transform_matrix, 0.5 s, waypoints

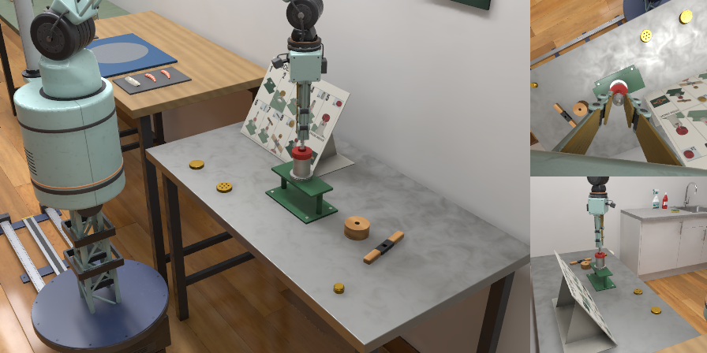R 500 -538 248, 0 0 -100, 53 85 0, 29. Camera -496 -1828 1030, 48 72 -50, 83 -56 -1
matrix: -0.847 0.532 0.001 0.500 0.532 0.847 -0.003 -0.538 -0.003 -0.002 -1.000 0.248; gripper: 0.029

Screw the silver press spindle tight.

matrix: -0.207 0.978 0.004 0.500 0.978 0.207 0.002 -0.539 0.002 0.004 -1.000 0.247; gripper: 0.014
